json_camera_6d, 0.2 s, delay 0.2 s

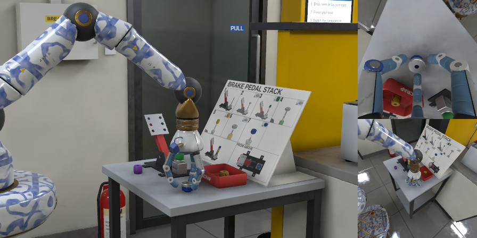R 22 173 1421, 0 98 18, -61 -14 78, 46, tips 0 -31 146, 27 15 146, -27 16 147. Camera 1271, 0 -99 -16
{"arm": {"position": [0.022, 0.173, 1.421], "rotation": [-0.792, 0.104, -0.601, -0.610, -0.142, 0.780], "gripper": 0.046, "thumb": [0.000, -0.031, 0.146], "index": [0.027, 0.015, 0.146], "middle": [-0.027, 0.016, 0.147]}}

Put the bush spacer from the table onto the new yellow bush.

{"arm": {"position": [0.022, 0.174, 1.420], "rotation": [-0.793, 0.105, -0.601, -0.610, -0.141, 0.780], "gripper": 0.038, "thumb": [0.000, -0.027, 0.146], "index": [0.024, 0.013, 0.146], "middle": [-0.023, 0.013, 0.147]}}
